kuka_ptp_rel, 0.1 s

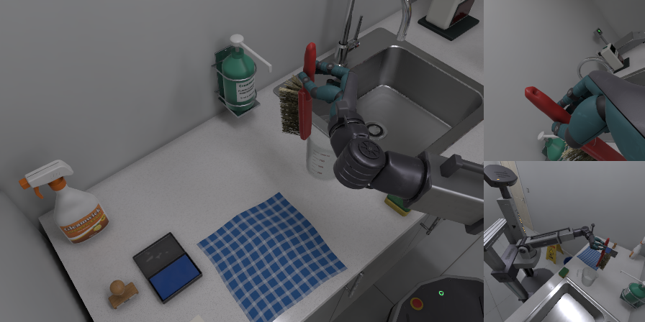R joints 2 105 104 94 75 -23, 696 -235 384, 77 -64 -6, -63 -77 10, 16, tips 14 27 122, 24 59 122, 4 59 122, -8 28 64, -17 31 56. Torso joints 626. Camera 739 406 923, 10 -60 -80, -99 -12 -3

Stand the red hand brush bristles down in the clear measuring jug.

PTP_REL {A1 0.30, A2 0.61, A3 -9.1, A4 -0.81, A5 2.21, A6 0.62}
GRIP(1.1)
